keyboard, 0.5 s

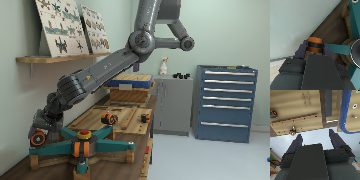R 15 162 1585, 0 100 0, 14 0 99, 94. L -359 346 808, -54 76 37, 82 37 42, 54. Base. Camera 474, 1 19 98, 100 -3 0

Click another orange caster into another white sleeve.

L> r5 w1 z25
